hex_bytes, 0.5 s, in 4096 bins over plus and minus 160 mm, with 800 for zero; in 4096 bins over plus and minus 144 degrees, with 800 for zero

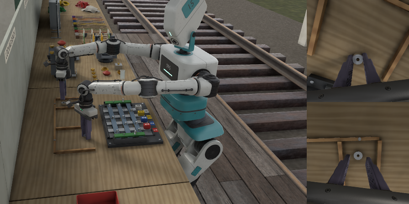R -455 892 1812, 0 100 0, -7 0 100, 42. L -267 939 1476, 0 100 0, -69 0 72, 25. Base. Camera 953, 3 44 90, 100 -7 0

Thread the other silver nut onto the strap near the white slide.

7FC8118E1800800800AB7800800800800800800FFF800800800
